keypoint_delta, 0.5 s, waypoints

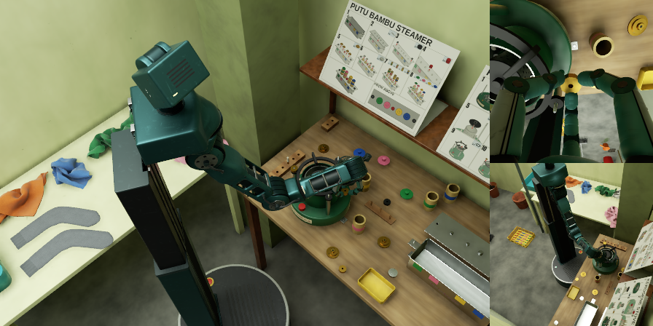R 207 1446 959, 0 100 1, 8 1 -100, 20, tips 0 -18 152, 16 9 151, -16 9 151. Base. Camera 1648, -8 79 61, 99 11 0

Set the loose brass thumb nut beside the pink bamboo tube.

R498620439507501484489500513t500520490i477486486m524484484 B500500500
